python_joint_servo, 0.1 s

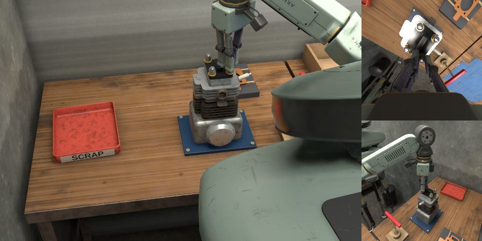R joints 54 113 -63 88 -65 115 -162, 689 -42 253, 0 0 -100, 45 -89 0, 13. Torso joints 605. Base. Camera -134 288 846, 73 -19 -66, -26 -97 -2
arm.servo_j([0.949, 1.978, -1.101, 1.535, -1.135, 2.012, -2.821])
arm.gripper.move(0.013)
torso.move(0.605)
base.move(0.000, 0.000, 0.000)

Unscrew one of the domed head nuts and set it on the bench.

arm.servo_j([0.954, 1.995, -1.093, 1.536, -1.116, 2.015, -2.771])
arm.gripper.move(0.007)
base.move(0.000, 0.000, 0.001)
